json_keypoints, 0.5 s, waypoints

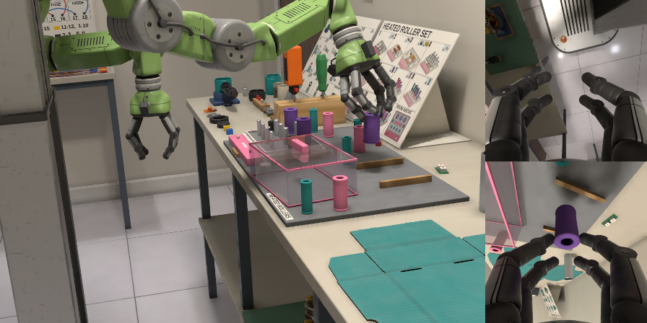R 586 -75 926, 19 -44 -88, 92 38 0, 31, tips 19 -22 147, 18 25 147, -18 19 146, -18 -19 145. L 140 182 821, 0 0 -100, -96 26 0, 40, tips 18 28 147, 18 -28 147, -18 -28 147, -18 28 147. Base. Camera 51 -1343 1245, 18 94 -29, 98 -21 -6
{"right": {"points": [563.3, -22.5, 1031.4, 561.9, -84.9, 925.7, 609.4, -65.1, 925.9], "thumb": [18.7, -22.4, 146.8], "index": [18.4, 25.1, 146.6], "middle": [-18.4, 18.6, 145.5], "ring": [-18.4, -18.8, 145.3]}, "left": {"points": [140.5, 182.5, 941.1, 111.4, 190.2, 821.1, 169.5, 174.3, 821.1], "thumb": [18.3, 28.4, 146.9], "index": [18.4, -27.9, 147.1], "middle": [-18.4, -27.8, 146.6], "ring": [-18.4, 28.1, 146.7]}, "base": [0.0, 0.0, 0.000]}

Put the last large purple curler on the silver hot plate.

{"right": {"points": [520.5, 96.9, 1054.5, 525.3, 37.8, 948.6, 559.1, 51.8, 948.6], "thumb": [18.7, -18.6, 145.8], "index": [18.4, 18.6, 145.3], "middle": [-18.4, 18.7, 145.7], "ring": [-18.4, -18.5, 145.6]}, "left": {"points": [140.0, 182.1, 941.1, 111.1, 190.2, 821.0, 169.4, 174.8, 821.1], "thumb": [18.3, 28.9, 146.8], "index": [18.4, -28.7, 147.0], "middle": [-18.4, -27.9, 146.5], "ring": [-18.4, 27.9, 146.9]}, "base": [-0.4, 0.0, 0.000]}
